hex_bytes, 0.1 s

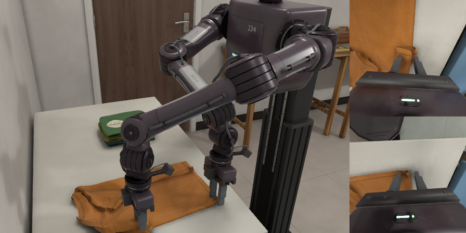R 139 663 778, -3 99 -13, 41 -11 -91, 36. L -87 652 666, 0 100 0, 39 0 -92, 33. Base. Camera 685, 1 44 90, 100 -1 0

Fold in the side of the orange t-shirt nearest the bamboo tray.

800800800800800800ABC800800800800800800B3B800800800
